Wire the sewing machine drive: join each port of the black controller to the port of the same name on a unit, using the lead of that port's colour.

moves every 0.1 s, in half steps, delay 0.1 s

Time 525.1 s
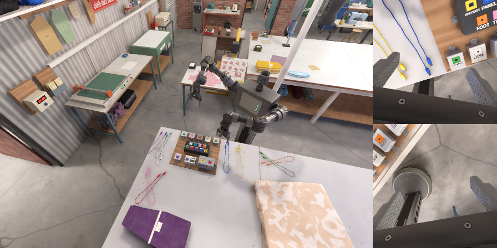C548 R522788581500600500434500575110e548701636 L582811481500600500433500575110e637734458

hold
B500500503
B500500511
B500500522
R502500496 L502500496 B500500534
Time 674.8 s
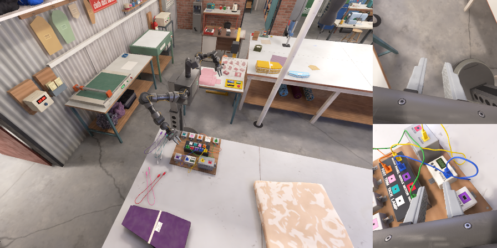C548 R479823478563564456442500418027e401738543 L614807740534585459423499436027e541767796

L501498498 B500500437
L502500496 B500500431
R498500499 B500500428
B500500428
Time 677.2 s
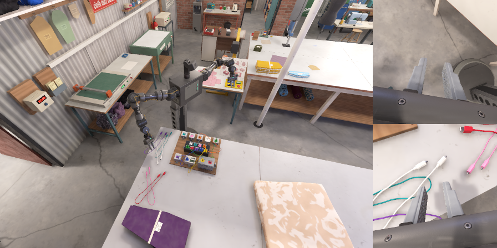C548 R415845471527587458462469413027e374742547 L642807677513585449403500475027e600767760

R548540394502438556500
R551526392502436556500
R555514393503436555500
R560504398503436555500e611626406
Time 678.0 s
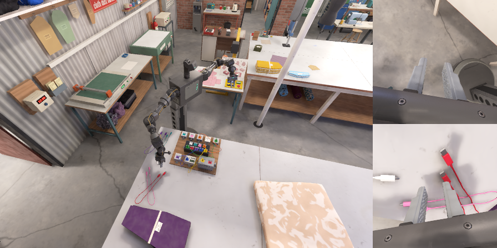C548 R438853431488595470562483423027e413780505 L642807677513585449403500475027e600767760

R547540438499458539500
R522552462498476523500
R504546482
R494528493496498503500
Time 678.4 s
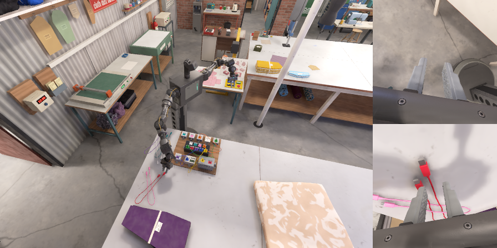C548 R447861421476591467581500441027e437784498 L642807677513585449403499475027e600767760

hold
hold
hold
hold
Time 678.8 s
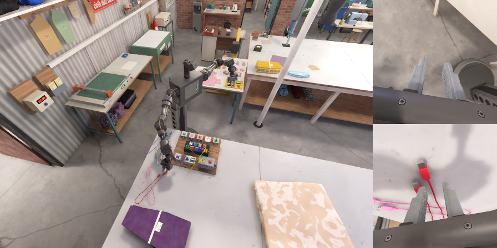C548 R446864420475591466581500441027e438786498 L642807677513585449403500475027e600767760

R496512505
R491526509
R487538514
R488542512
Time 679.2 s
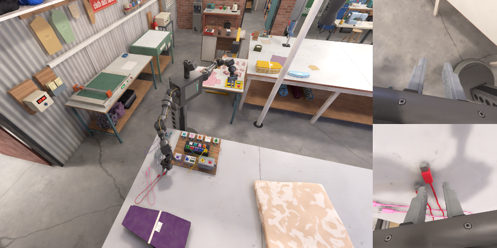C548 R445867421475591466581500441027e437787498 L642807677513585449403499475027e600767760

R491540509
R496532505500500500473
R497518501
R500506500
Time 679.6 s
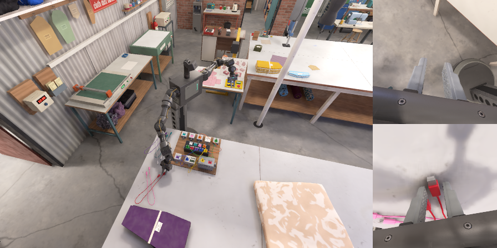C548 R444874423475591466581500441025e436791499 L642807677513585449403499475027e600767760

hold
hold
hold
R500496500
R499476497
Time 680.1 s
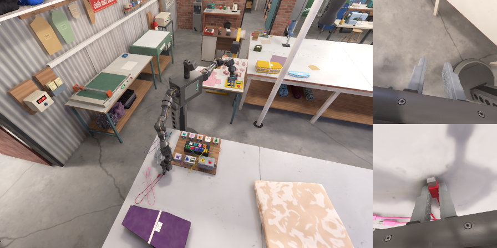C548 R444874423475591466581500441014e436792500 L642807677513585449403499475027e600767760

R501450494499500497500
R502414492495498491500
R502386492492496483500
R502366492486494473500
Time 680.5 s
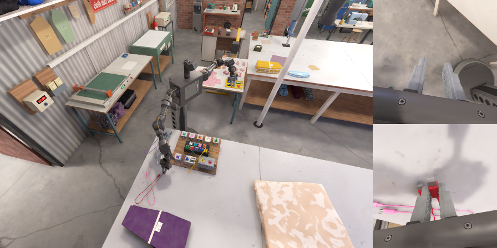C548 R444863422478591464581496442014e433787499 L642807677513585449403499475027e600767760

R502356492483490465500
R502350490479486461500
R504350491476484462500
R504350491471482468500
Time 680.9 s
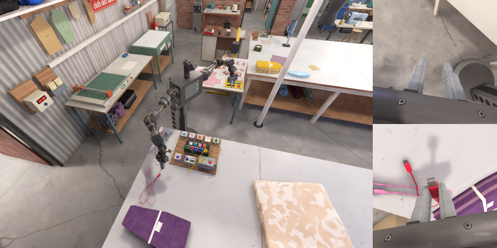C548 R444835420502588452581471450014e414776504 L642807677513585449403500475027e600767760

R504350491465480472500
R506350492461478475500
R505350494457476478500
R503350493455476483500
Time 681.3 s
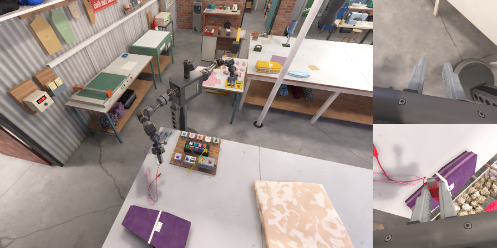C548 R445805418524572435579447471014e398767513 L642807677513585449403499475027e600767760

R503352493455476487500
R506352492452474493500
R504352491450474498500
R503352493445472503500
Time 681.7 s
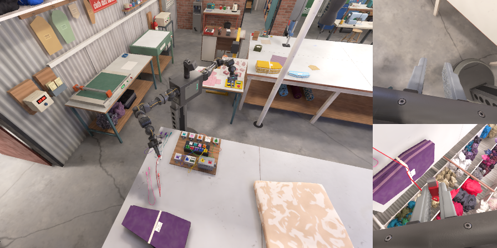C548 R446776417541547422578437503014e389761522 L642807677513585449403500475027e600767760

R503352495442470506500e483498516
R503352495438466508500e496502505
R503352493438464510500
R503358493440466514500
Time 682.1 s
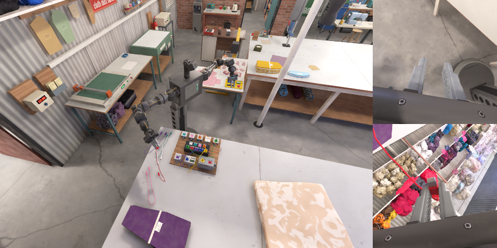C548 R447746416557517420575450543014e385759525 L642807677513585449403500475027e600767760

R503364493442468515500
R503392495453472511500
R504428497465480508500
R504452497475486506500
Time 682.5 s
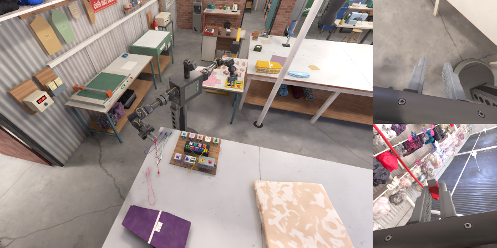C548 R447723415572496431566476571014e395761516 L642807677513585449403499475027e600767760

R503456499478488505500
R502456501479486503500
R507460499480488504500
R510468498483488503500
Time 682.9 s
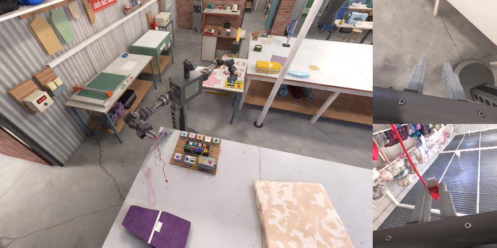C548 R448714415579488439560489579014e405755509 L642807677513585449403500475027e600767760

R503468499486492502500e539408501
R493464501487496500500
R489470504488496501500
R494486504
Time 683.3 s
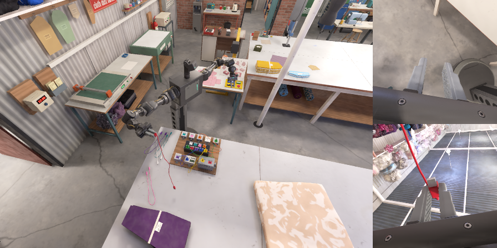C548 R448708414582483445555498583014e413739509 L642807677513585449403499475027e600767760

R498498499497498501500
hold
hold
hold
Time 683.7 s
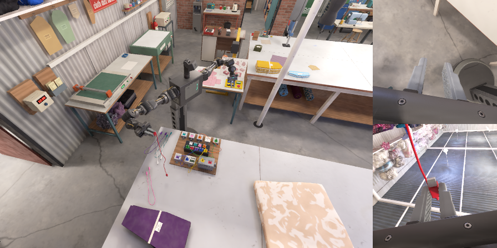C548 R448707415583482447554500584014e413737509 L642807677513585449403500475027e600767760

hold
hold
R501498503
hold
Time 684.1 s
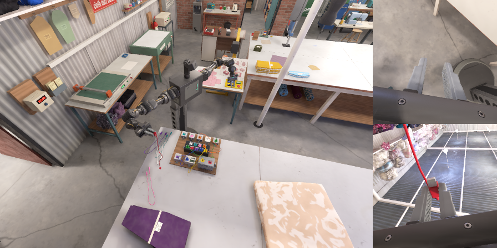C548 R448707415583482447554500584014e413737509 L642807677513585449403499475027e600767760

hold
hold
hold
R499498502
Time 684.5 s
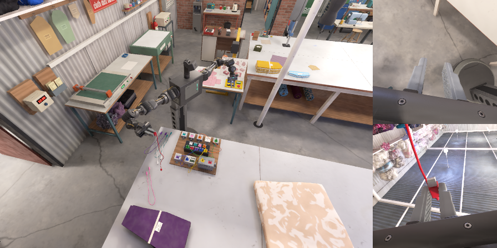C548 R448707415583482447554500584014e413737509 L642807677513585449403500475027e600767760

hold
hold
hold
hold
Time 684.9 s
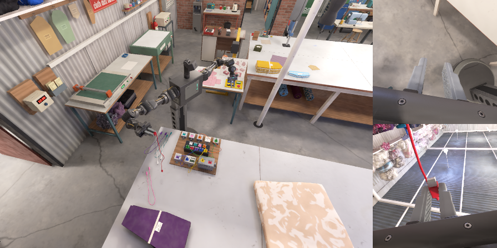C548 R448707415583482447554500584014e412737509 L642807677513585449403500475027e600767760

hold
hold
hold
hold
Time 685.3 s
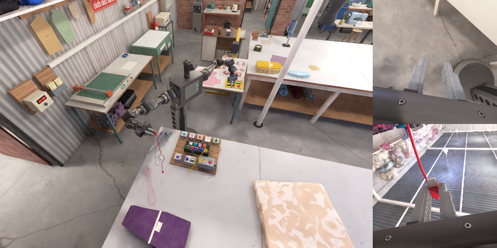C548 R448707415583482447554500584014e412737509 L642807677513585449403499475027e600767760

hold
hold
hold
hold
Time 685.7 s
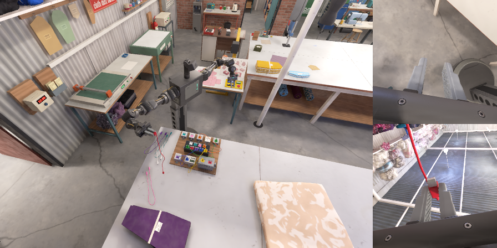C548 R448707415583482447554500584014e412737509 L642807677513585449403500475027e600767760

hold
hold
hold
hold
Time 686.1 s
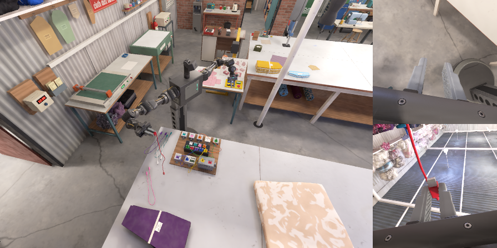C548 R448707415583482447554500584014e412737509 L642807677513585449403500475027e600767760

hold
hold
hold
hold
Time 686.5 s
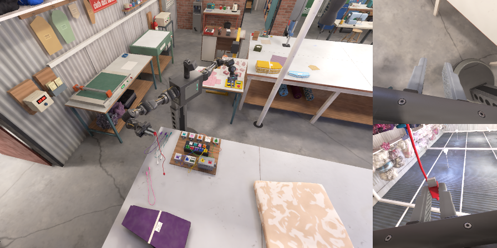C548 R448707415583482447554500584014e412737509 L642807677513585449403499475027e600767760

hold
hold
hold
hold
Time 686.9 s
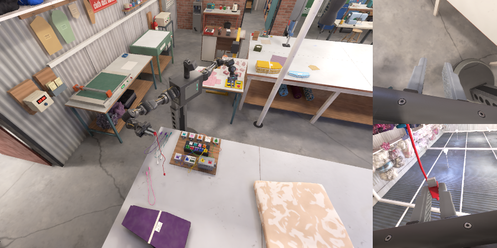C548 R448707415583482447554500584014e412737509 L642807677513585449403499475027e600767760

hold
hold
hold
hold
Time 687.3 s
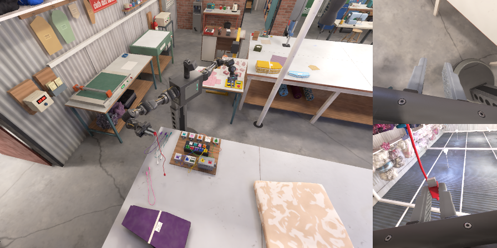C548 R448707415583482447554500584014e412737509 L642807677513585449403499475027e600767760

hold
hold
hold
hold
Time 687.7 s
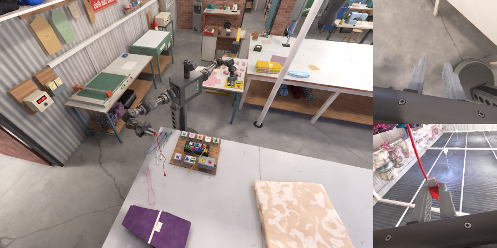C548 R448707415583482447554500584014e412737509 L642807677513585449403499475027e600767760

hold
hold
hold
hold
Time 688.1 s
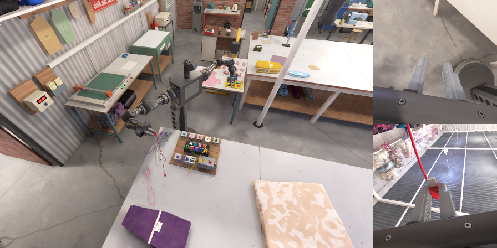C548 R448707415583482447554500584014e412737509 L642807677513585449403499475027e600767760

hold
hold
hold
hold
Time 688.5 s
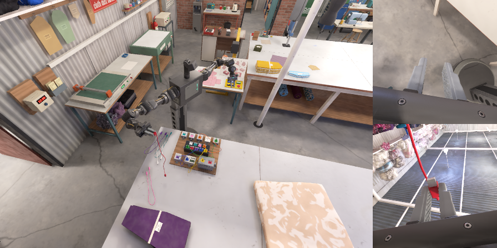C548 R448707415583482447554500584014e412737509 L642807677513585449403499475027e600767760

hold
hold
hold
hold
hold
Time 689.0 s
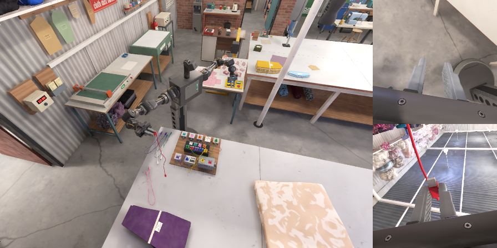C548 R448707415583482447554500584014e412737509 L642807677513585449403500475027e600767760

hold
hold
R515512492503504504500e491526496
R526522483508510506500e485556490
R531542481517514506500e473580492
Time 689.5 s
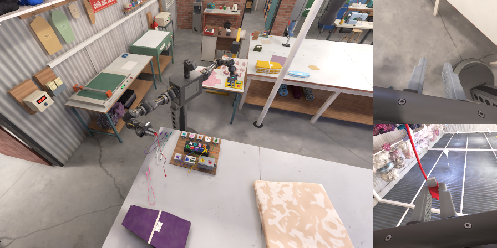C548 R450708414582484445555500583014e412739509 L642807677513585449403499475027e600767760

R530566488534516503500e464582501
R531592499551514500500
R533612514569512495500
R532624526578510490500
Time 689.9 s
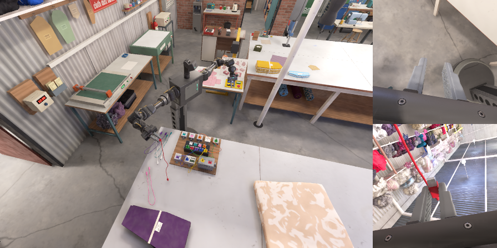C548 R456722412576502435564480575014e406754509 L642807677513585449403500475027e600767760

R526632539580512485500
R514634549578518480500
R501630563572528474500
R493622572562534472500
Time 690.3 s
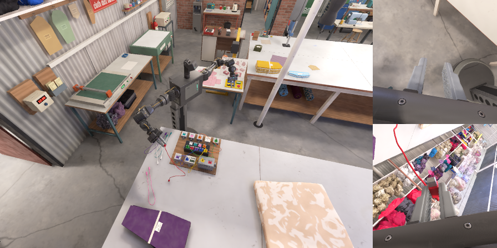C548 R460748420571528435565439545014e398761514 L642807677513585449403499475027e600767760

R489618579550536473500
R489622579541536475500e429496579
R488624572532536480500e446502567
R485626564526536488500
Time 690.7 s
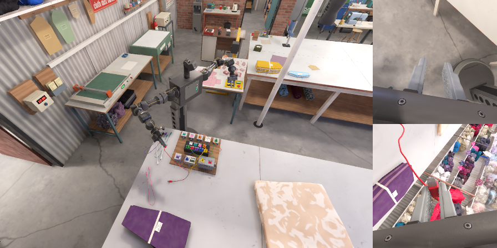C548 R458772434560539430559420506014e382761530 L642807677513585449403499475027e600767760

R481630559523538498500
R479630559524538505500e488504516
R481630559524536514500
R482628560527532522500
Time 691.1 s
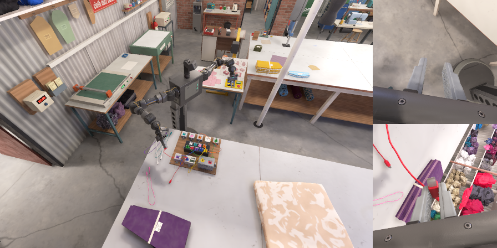C548 R454797446541550424556420478014e376761538 L642807677513585449403500475027e600766760

R482630560534530532500
R483630558541528539500
R485630559548524549500
R487616556548518549500
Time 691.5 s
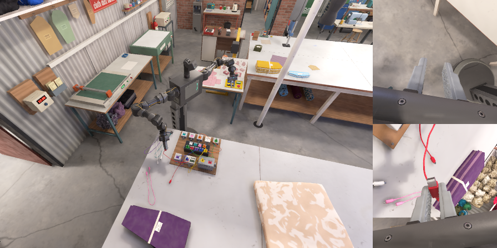C548 R451823459513573433564442450014e382762529 L642807677513585449403500475027e600766760

R493578539534512536500
R497538521517508519500
R495514511509504509500
R494510508507502508500
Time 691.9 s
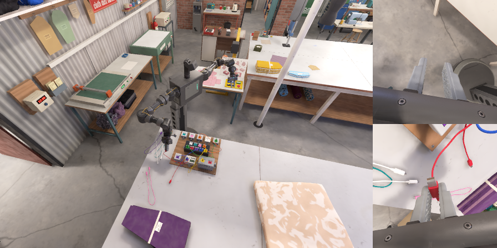C548 R449837465492585448569467436014e397767514 L642807677513585449403499475027e600766760

R497512507508502506500
R500514504507502508500
R500514504507504508500
R497514505507502508500
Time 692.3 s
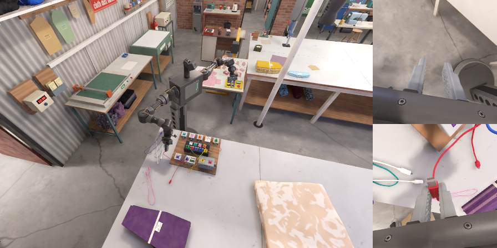C548 R449839466488587452570473434014e400766512 L642807677513585449403500475027e600766760

R496514509507502508500
R495514511506502507500e521480488 Le499500502
R498514508506502505500
R499514506508502506500
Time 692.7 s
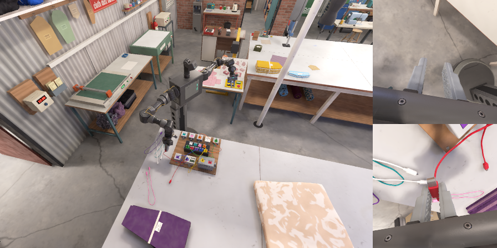C548 R448842468483588456570479431014e405762509 L642807677513585449403500475027e600766760

R498516508508502506500
R498516508508502506500
R497514507506502507500
R497514507506502507500
